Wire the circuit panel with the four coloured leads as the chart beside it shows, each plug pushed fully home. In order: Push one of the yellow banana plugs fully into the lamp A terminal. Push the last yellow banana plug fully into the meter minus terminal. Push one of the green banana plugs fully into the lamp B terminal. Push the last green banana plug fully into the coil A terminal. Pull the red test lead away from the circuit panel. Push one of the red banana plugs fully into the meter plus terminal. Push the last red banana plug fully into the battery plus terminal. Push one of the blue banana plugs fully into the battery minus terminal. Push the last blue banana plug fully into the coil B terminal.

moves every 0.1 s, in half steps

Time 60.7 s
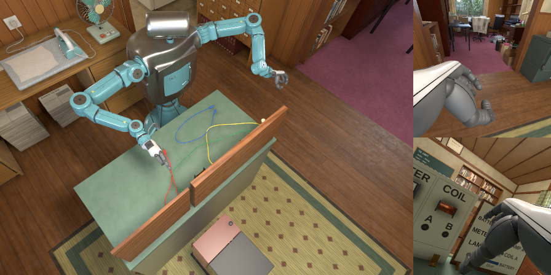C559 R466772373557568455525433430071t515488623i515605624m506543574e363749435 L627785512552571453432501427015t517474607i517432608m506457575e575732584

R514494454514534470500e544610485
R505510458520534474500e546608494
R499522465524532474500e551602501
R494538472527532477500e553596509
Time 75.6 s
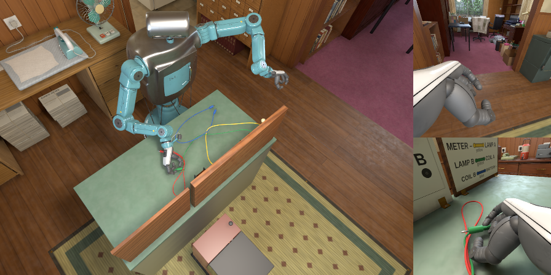C559 R476823389563569464450500413015t517526607i517568608m506544573e393809456 L627785512552571453432501427015t517474607i517432608m506457575e575732584

R491480506
R479466510
R470466516e470486496
R467474520
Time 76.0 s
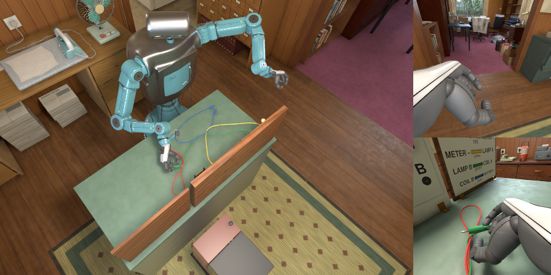C559 R472817391563569464450500413014t517526607i517568608m506543574e389807455 L627785512552571453432501427015t517474607i517432608m506457575e575732584

R474486515
R484494509
R493498503
Ri500499500
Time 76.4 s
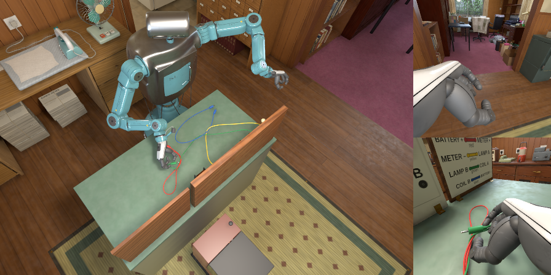C559 R468815394563569464450500413014t517526607i517568608m506543574e385806456 L627785512552571453432501427015t517474607i517432608m506457575e575732584

R500500500
hold
hold
hold
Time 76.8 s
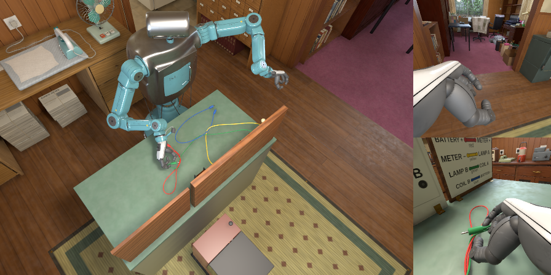C559 R468815394563569464450500413014t517526607i517568608m506543574e385806456 L627785512552571453432501427015t517474607i517432608m506457575e575732584

hold
hold
hold
hold
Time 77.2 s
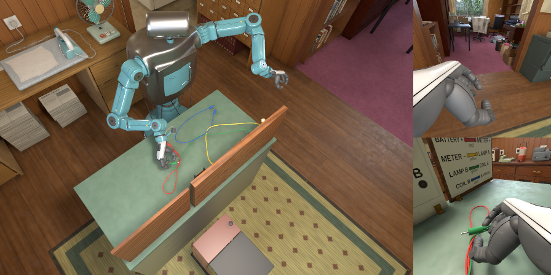C559 R468815394563569464450500413014t517526607i517568608m506543574e385806456 L627785512552571453432501427015t517474607i517432608m506457575e575732584

hold
hold
hold
hold
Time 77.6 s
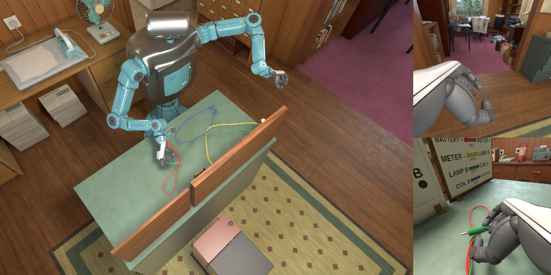C559 R468815394563569464450500413014t517526607i517568608m506543574e385806456 L627785512552571453432501427015t517474607i517432608m506457575e575732584

hold
hold
hold
hold
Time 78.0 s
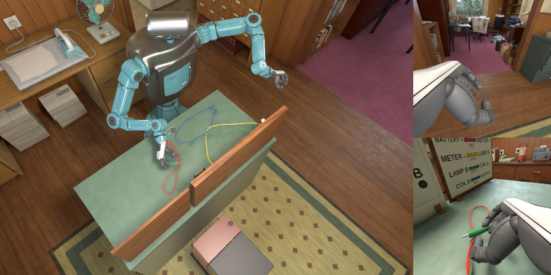C559 R468815394563569464450500413014t517526607i517568608m506543574e385806456 L627785512552571453432501427015t517474607i517432608m506457575e575732584

hold
hold
hold
hold
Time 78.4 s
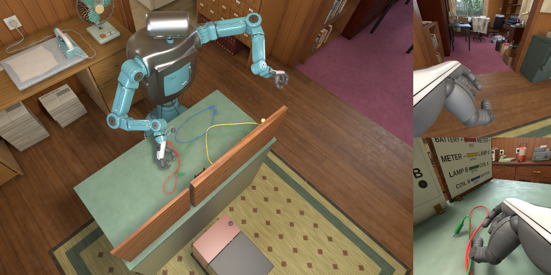C559 R468815394563569464450500413014t517526607i517568608m506543574e385806456 L627785512552571453432501427015t517474607i517432608m506457575e575732584

hold
hold
hold
hold
